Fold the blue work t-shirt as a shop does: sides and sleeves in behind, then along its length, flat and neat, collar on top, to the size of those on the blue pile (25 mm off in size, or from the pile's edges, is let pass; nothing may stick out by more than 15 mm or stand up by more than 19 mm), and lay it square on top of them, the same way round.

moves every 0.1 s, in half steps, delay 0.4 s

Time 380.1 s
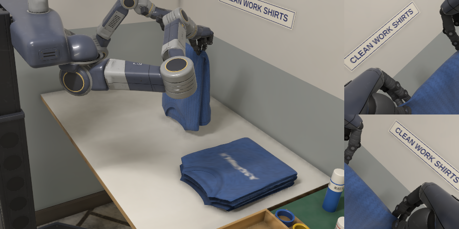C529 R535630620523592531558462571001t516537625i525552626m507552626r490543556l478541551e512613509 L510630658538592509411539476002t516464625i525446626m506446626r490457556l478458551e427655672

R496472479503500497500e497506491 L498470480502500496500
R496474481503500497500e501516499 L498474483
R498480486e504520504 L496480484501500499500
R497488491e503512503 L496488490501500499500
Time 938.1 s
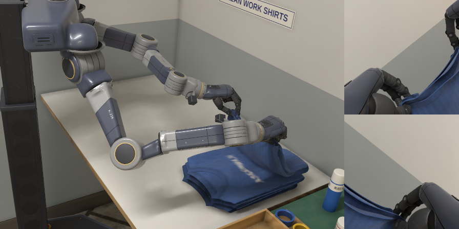C529 R592670527546581538563441551001t517538624i526554626m507555627r490543556l478542551e480668493 L566670571559581506420559492002t518462624i527444625m506446625r490457556l478458551e481639638

R478518491500500497500 L479518489500500497500e496512490
R479518492501500499500 L478518491
R480516491501500499500 L479516492
R480516491501500499500 L482516492501500499500
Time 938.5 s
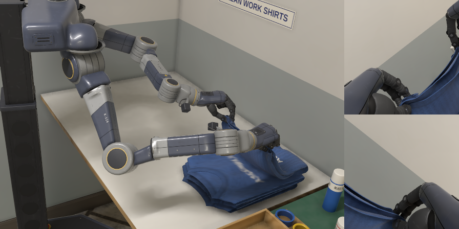C529 R587675525547580538562440550001t517538624i526554626m507555627r490543556l478542551e475672493 L561675568560579506421561492002t518462624i527444625m506446625r490457556l478458551e480641636

R482514492 L483516494
R483514494501500499500 L483514494500500497500
R486512494 L483510494
R487510495 L486510494
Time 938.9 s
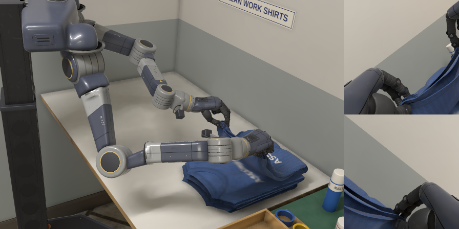C529 R583679522548579539562438549001t517538624i526554626m507555627r490543556l478542551e470675495 L557679566561579506422562492002t518462624i527444625m506446625r490457556l478458551e479644635

R490504498 L492506497
R494500500
hold
hold
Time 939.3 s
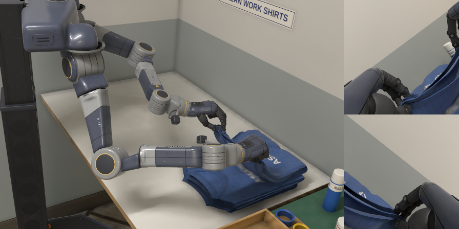C529 R580683521549578539561437548001t517538624i526554626m507555627r490543556l478542551e467678496 L554683564562578507423563492002t518462624i527444625m506446625r490457556l478458551e478646633

hold
hold
R499498501
R500498500 L499498501
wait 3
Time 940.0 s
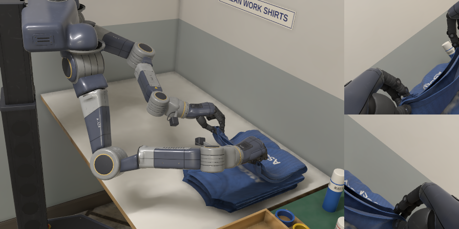C529 R579684520549578539561437548001t517538624i526554626m507555627r490543556l478542551e467678496 L554684563562578507422563492002t518462624i527444625m506446625r490457556l478458551e478647633

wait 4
R494502500501500499500 L494502500
R489506497 L490506495500502497500
R486508494500500497500 L486510494
R486510494 L486510494
R486512494501500499500e490502498 L485512492499500499500
